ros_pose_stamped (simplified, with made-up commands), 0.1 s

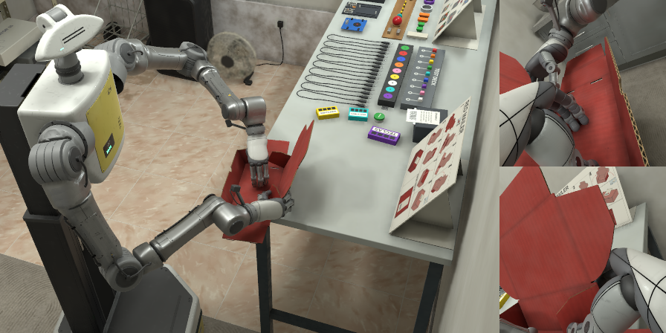R 589 99 865, 8 92 -38, 100 -9 0, 35, tips 14 22 134, 24 74 135, 6 73 135, -11 71 131. L 503 202 838, 1 0 -100, -26 96 -1, 50, tips 13 -18 134, 25 -84 135, 6 -84 135, -11 -84 131. Base. Camera 741 -1289 2240, -13 73 -67, 99 13 -4
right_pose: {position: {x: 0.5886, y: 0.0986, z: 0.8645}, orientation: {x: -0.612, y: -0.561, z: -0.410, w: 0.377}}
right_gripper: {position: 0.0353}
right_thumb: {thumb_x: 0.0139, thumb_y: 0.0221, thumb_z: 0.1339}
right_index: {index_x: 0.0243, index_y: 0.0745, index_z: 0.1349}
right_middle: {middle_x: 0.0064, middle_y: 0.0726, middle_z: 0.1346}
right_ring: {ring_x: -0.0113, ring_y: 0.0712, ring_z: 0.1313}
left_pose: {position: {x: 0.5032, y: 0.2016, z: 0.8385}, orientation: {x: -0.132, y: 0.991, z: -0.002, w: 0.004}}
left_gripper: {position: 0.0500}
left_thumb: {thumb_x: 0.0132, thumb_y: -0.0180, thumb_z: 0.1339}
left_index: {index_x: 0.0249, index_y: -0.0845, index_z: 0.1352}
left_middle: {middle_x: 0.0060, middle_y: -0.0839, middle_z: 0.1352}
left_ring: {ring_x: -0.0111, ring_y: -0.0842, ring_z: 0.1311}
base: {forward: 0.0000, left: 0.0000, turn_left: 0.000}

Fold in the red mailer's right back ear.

right_pose: {position: {x: 0.5896, y: 0.0990, z: 0.8638}, orientation: {x: -0.612, y: -0.561, z: -0.410, w: 0.377}}
right_gripper: {position: 0.0272}
right_thumb: {thumb_x: 0.0142, thumb_y: 0.0282, thumb_z: 0.1333}
right_index: {index_x: 0.0248, index_y: 0.0709, index_z: 0.1345}
right_middle: {middle_x: 0.0064, middle_y: 0.0730, middle_z: 0.1343}
right_ring: {ring_x: -0.0113, ring_y: 0.0698, ring_z: 0.1313}
left_pose: {position: {x: 0.5027, y: 0.2029, z: 0.8288}, orientation: {x: -0.131, y: 0.991, z: -0.007, w: 0.003}}
left_gripper: {position: 0.0530}
left_thumb: {thumb_x: 0.0132, thumb_y: -0.0150, thumb_z: 0.1345}
left_index: {index_x: 0.0249, index_y: -0.0840, index_z: 0.1349}
left_ring: {ring_x: -0.0110, ring_y: -0.0851, ring_z: 0.1314}
